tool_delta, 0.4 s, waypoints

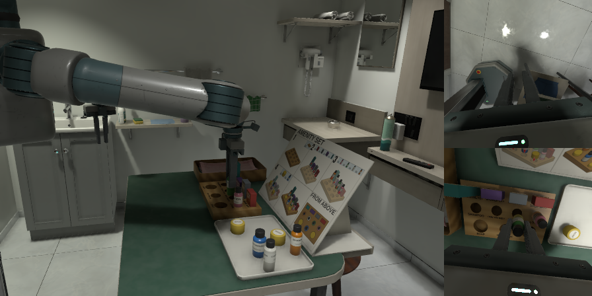R 40 435 1060, -1 100 0, 23 0 -97, 29. L -540 393 1424, 0 100 0, 79 0 62, 22. Base. Camera 525, 1 28 96, 100 -2 0

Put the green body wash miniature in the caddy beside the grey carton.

R511495514500501500496 L500500500 B500500500
